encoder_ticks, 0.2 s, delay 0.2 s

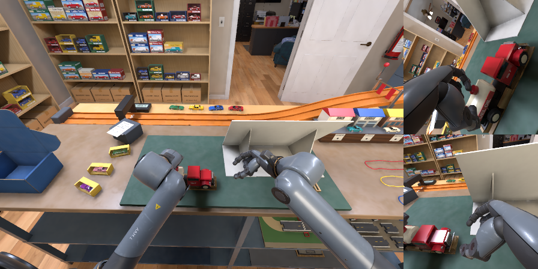R joints 23 37 -38 122 39 -62 71, 521 11 144, -14 65 -74, 99 9 -11, 25, tips 17 18 124, 26 75 125, 6 44 75, -13 40 66. L joints -9 13 -19 135 -17 -84 6, 464 250 115, 13 33 -94, -99 9 -10, 17, tips 17 -23 108, 26 -69 106, 6 -44 75, -13 -40 67. Torso joints 713. Base. Camera 129 23 617, 73 23 -64, 29 -96 0
2312,2469,1614,3438,2493,1345,2857,25,17,18,124,26,75,125,6,44,75,-13,40,66,1946,2197,1832,3583,1854,1092,2122,17,17,-23,108,26,-69,106,6,-44,75,-13,-40,67,713,0,0,2048

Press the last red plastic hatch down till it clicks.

2317,2466,1613,3434,2495,1343,2857,46,17,2,124,27,91,125,6,44,74,-13,40,66,1961,2201,1835,3572,1865,1071,2109,19,17,-22,108,26,-73,114,6,-44,74,-13,-40,66,712,0,0,2048
